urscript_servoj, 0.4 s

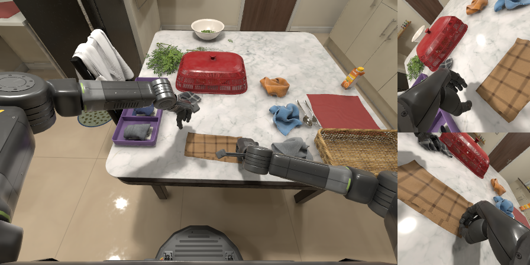R joints 44 44 -79 114 10 -75 84, 424 -164 14, 4 -1 -100, 99 -12 4, 2, tips 17 45 119, 21 59 123, 4 64 124, -13 64 122, -28 66 109. L joints 86 24 -109 83 65 -46 47, 543 62 84, -13 5 -99, -90 42 14, 34, tips 15 -22 124, 21 -72 126, 4 -72 125, -13 -72 121, -28 -73 110. Torso joints 319. Base. Head 0 52. Camera 79 -1 641, 60 0 -80, 0 -100 0
servoj([0.7631, 0.7695, -1.3771, 1.9835, 0.1823, -1.3132, 1.4588]) # right
rq_move(251) # right
set_thumb([0.017, 0.045, 0.119]) # right
set_index([0.021, 0.059, 0.123]) # right
set_middle([0.004, 0.064, 0.124]) # right
set_ring([-0.013, 0.064, 0.122]) # right
set_little([-0.028, 0.066, 0.109]) # right
servoj([1.5082, 0.4269, -1.9103, 1.4498, 1.1429, -0.7974, 0.8289]) # left
rq_move(164) # left
set_thumb([0.015, -0.022, 0.124]) # left
set_index([0.021, -0.072, 0.126]) # left
set_middle([0.004, -0.072, 0.125]) # left
set_ring([-0.013, -0.072, 0.121]) # left
set_little([-0.028, -0.073, 0.110]) # left
set_torso([0.319])
set_base([0.000, 0.000, 0.0000])
set_head([0.0008, 0.9063])

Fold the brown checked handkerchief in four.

servoj([0.7638, 0.7837, -1.3853, 1.9873, 0.1849, -1.2709, 1.4267]) # right
rq_move(196) # right
set_thumb([0.015, 0.029, 0.124]) # right
set_index([0.021, 0.066, 0.125]) # right
set_middle([0.004, 0.065, 0.125]) # right
set_ring([-0.013, 0.065, 0.122]) # right
set_little([-0.028, 0.067, 0.109]) # right
servoj([1.5081, 0.4266, -1.9103, 1.4487, 1.1437, -0.7972, 0.8279]) # left
rq_move(165) # left
set_base([0.000, 0.000, 0.0001])
set_head([-0.0015, 0.9043])
